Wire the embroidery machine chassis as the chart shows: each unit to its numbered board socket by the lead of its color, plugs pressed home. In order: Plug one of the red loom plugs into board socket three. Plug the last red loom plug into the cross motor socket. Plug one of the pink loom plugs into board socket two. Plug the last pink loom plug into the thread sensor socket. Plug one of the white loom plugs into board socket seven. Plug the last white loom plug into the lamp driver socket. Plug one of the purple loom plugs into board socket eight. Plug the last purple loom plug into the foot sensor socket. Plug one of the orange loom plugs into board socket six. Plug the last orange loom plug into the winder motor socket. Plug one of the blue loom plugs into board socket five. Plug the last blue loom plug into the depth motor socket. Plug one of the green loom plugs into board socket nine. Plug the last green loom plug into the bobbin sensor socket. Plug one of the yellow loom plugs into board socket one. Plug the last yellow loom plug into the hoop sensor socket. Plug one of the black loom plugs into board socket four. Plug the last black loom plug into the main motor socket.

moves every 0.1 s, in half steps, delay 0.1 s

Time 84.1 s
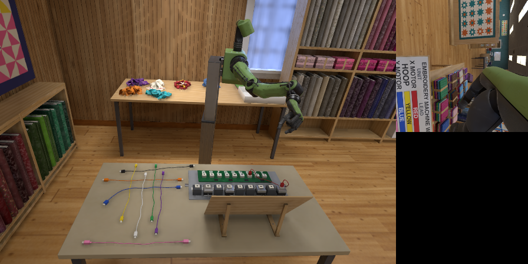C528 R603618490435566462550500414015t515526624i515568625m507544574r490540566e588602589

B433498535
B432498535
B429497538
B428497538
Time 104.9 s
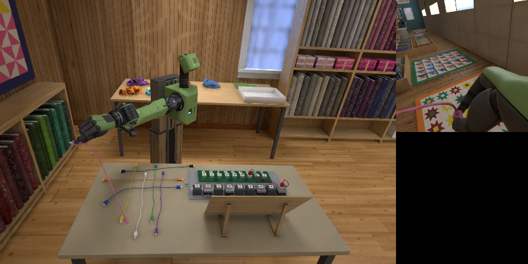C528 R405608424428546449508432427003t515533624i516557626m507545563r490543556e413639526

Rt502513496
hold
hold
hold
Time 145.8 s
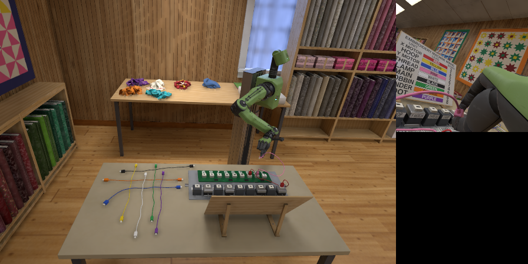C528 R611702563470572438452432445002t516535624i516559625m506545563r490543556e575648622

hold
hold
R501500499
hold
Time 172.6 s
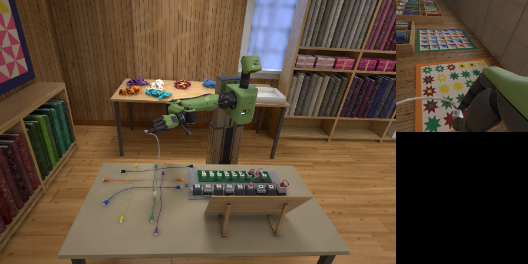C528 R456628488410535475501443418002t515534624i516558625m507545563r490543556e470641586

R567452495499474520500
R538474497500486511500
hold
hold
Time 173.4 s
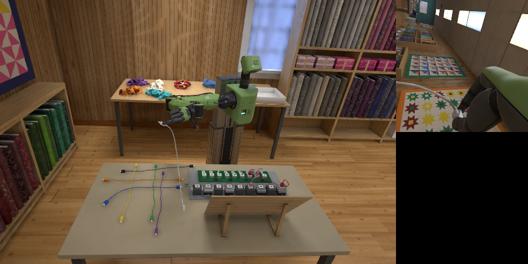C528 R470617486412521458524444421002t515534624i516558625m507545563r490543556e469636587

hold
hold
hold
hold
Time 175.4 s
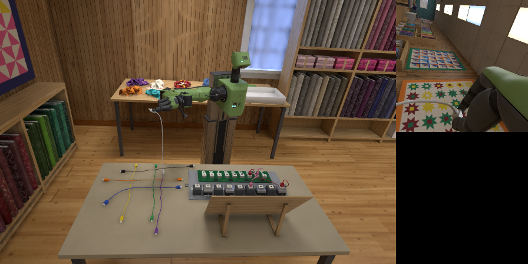C528 R451618523410521461521444420002t516534625i516558625m507545563r490543556e454636625

B431501492
B432501492
B434501492
B438500492
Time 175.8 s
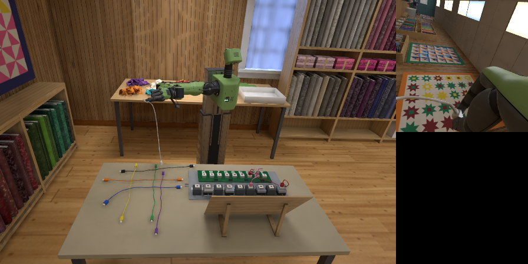C528 R437617555409521464519444419002t516534625i516558625m507545563r490543556e442636657

B442500493
B447500492
R503500497500500500500 B454500493
B462500494
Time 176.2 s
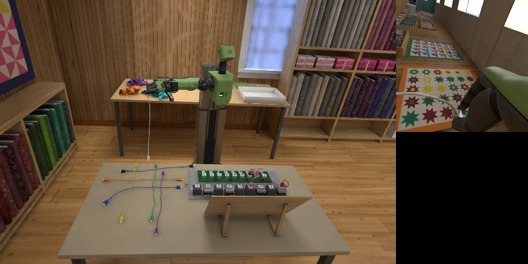C528 R425617583409521466517444419002t516534625i516558625m507545563r490543556e433636684

B470500496
B479500497
R502502496 B488500499
B496500502
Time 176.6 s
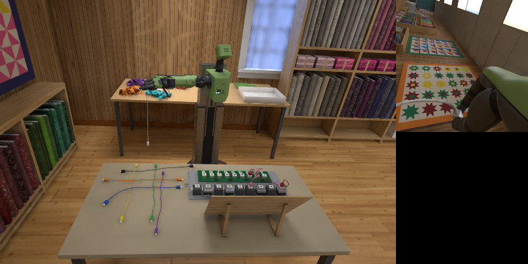C528 R419617599408521467516444419002t516534625i516558625m507545563r490543556e428636700

B500500509
B500500520
B499500531
R504498502 B498500541
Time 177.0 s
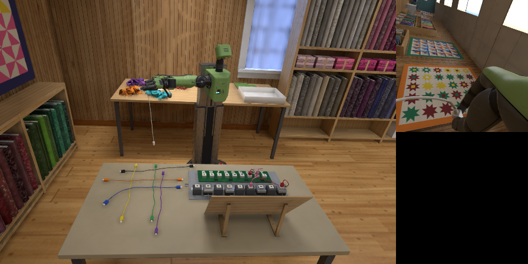C528 R425618594410522463520444419002t516534625i516558625m507545563r490543556e431636694

B497500549
B496500557
R501500499500500500500 B496500565
B497500570
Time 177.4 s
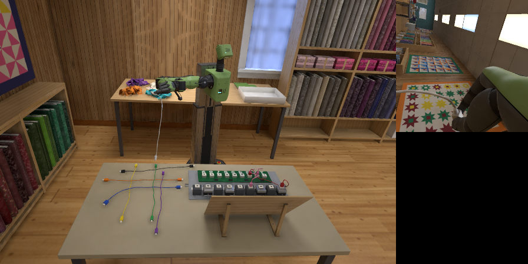C528 R448617581415521451530444423002t516534625i516558625m507545563r490543556e439635682

B496500574
B496500578
R501498501 B496500580
B496500579
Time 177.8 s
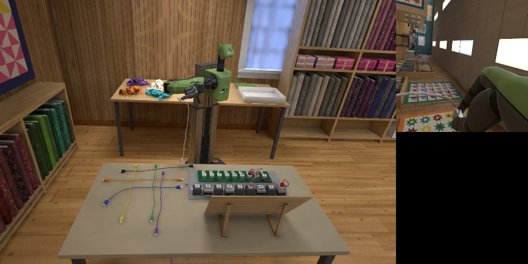C528 R495618564430521431549444433002t516534625i516558625m507545563r490543556e464635658

Rt501515495i502488496 B495500577
B496500575
B496500570
B496500564
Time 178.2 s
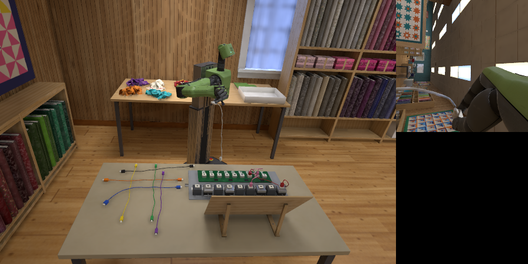C528 R535618560446521419561444444002t515534624i516558626m507545563r490543556e482635647

B497500558
B498500549
B498500539
B498500530
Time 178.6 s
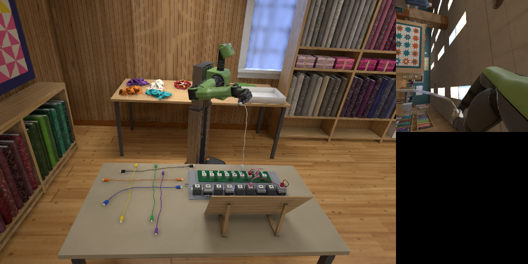C528 R570617563461521410570444456002t515534624i516558626m507545563r490543556e502635639

R497498500 B498500519
B499500509
hold
R499500499
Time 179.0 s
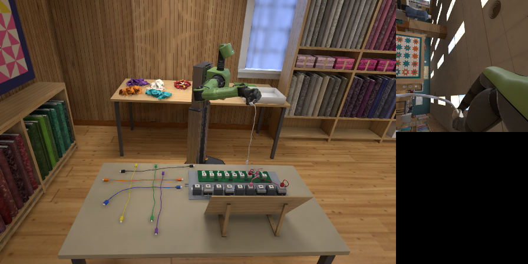C528 R582617565467521408573444461002t515534624i516558626m507545563r490543556e510635637

R500500500
hold
hold
hold
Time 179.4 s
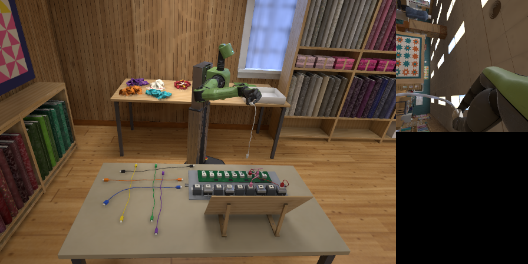C528 R582617565467521408573444461002t515534624i516558626m507545563r490543556e510636637

hold
hold
hold
hold
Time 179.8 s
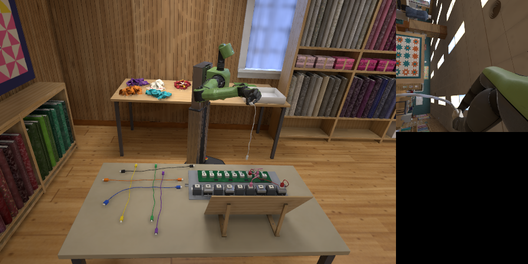C528 R582617565467521408573444461002t515534624i516558626m507545563r490543556e510636637

hold
hold
hold
hold
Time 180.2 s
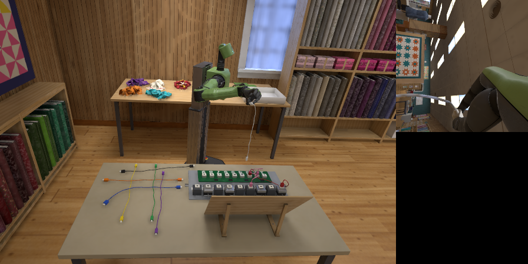C528 R582617565467521408573444461002t515534624i516558626m507545563r490543556e510636637

hold
Rt503514495
R504498519
R510496551
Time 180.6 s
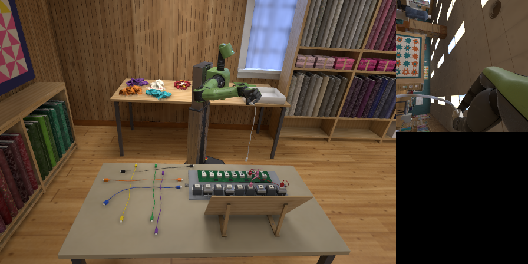C528 R582617565467521408573444461002t515535624i516558626m507545563r490543556e510636637

R512496585499500499500
R508496611
R503510623500500494500
R498534623506498483500
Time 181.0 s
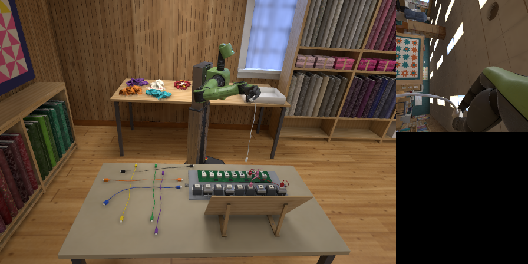C528 R584617582467521408573443461002t515535624i516558626m507545563r490543556e510637637

R500562602515494472500
R508588570524492461500
R514604539530494453500
R515606519533496450500
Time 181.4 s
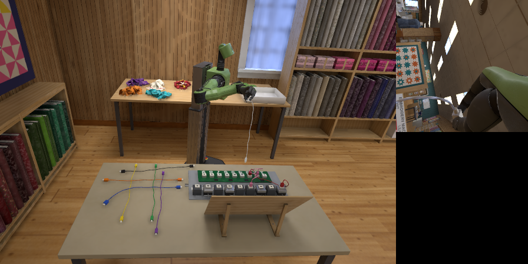C528 R586629604477536409562434459002t515535624i516558626m507545563r490543556e511639637

R515604510533500450500
R513602505533502450500
R508600503531506449500
R503598500530508450500
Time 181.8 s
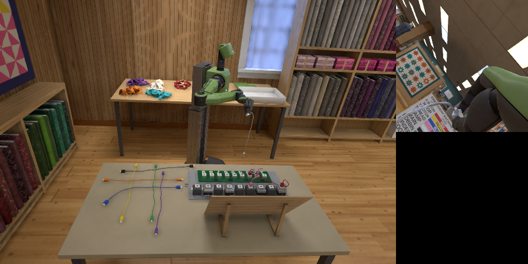C528 R590656607499563422532427440002t515535624i516558626m507545563r490543556e511645637

R496600498531512451500
R489602497531516451500
R479604487528522454500
R468606472524528458500
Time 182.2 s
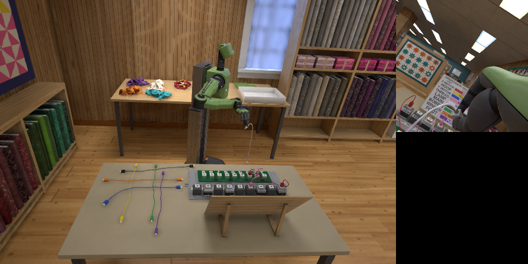C528 R590676607516575435503434425002t515535624i516558626m507545563r490543556e509649638

R459594448518534464500
R450564418509540469500
R447534397501546472500
R444506391495548472500
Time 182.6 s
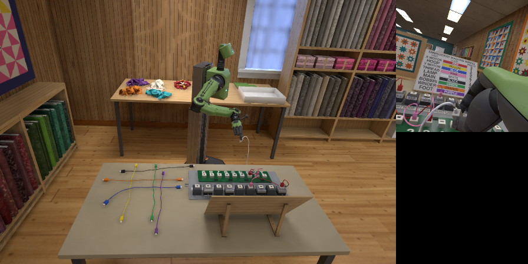C528 R581695595522577440467448421002t515535624i516558626m507545563r490543556e506656640

R441490394492550469500
R438484399492550469500
R435484410494550470500
R432488419494550470500
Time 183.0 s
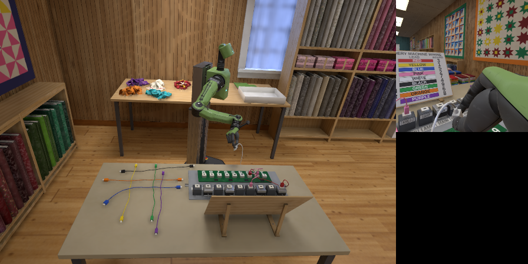C528 R568696572515570431430458442002t515535624i516558626m507545563r490543556e508665642

R431498430497550470500
R432510443501550469500
R438528454504550469500
R444550467507548469500
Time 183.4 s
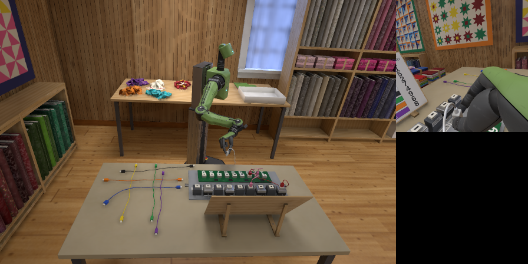C528 R553696556504568426406477474002t515535624i516558626m507545563r490543556e516672642

R460566480506536475500
R479572492505516485500
R492556500503504492500
R499526501
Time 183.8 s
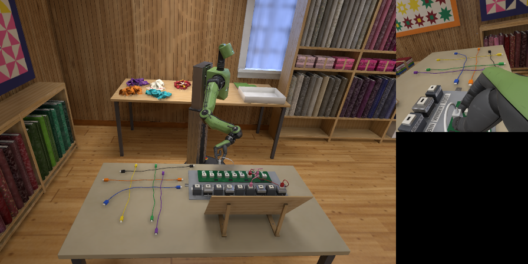C528 R544710551498571430400495498002t515535624i516558626m507545563r490543556e525678643

R500504500
hold
hold
hold
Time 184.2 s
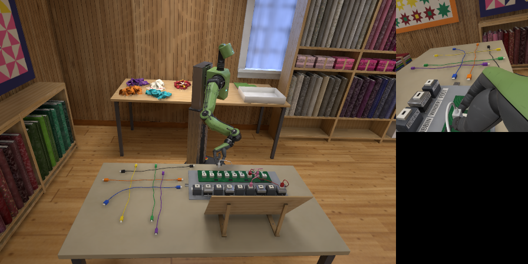C528 R544714551499572430400497498002t515535624i516558626m507545563r490543556e525680643

hold
hold
hold
hold
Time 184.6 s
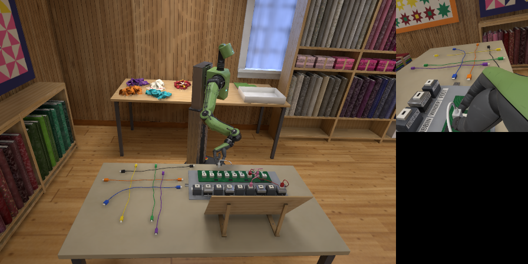C528 R544714551499572430400497498002t515535624i516558626m507545563r490543556e525680643

hold
hold
hold
hold
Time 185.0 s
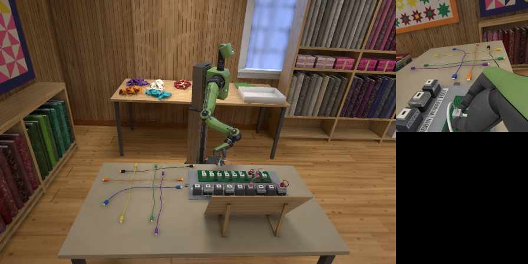C528 R544714551499572430400497498002t515535624i516558626m507545563r490543556e525679643

R506518489502496496500
R509536478503492492500
R508542482503492492500t501513496i502486495
R502538490503496494500
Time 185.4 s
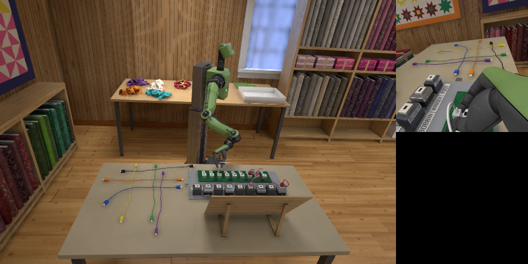C528 R545718549504572431400500495002t515535624i516558626m507545563r490543556e527680643

R500524497
hold
hold
hold
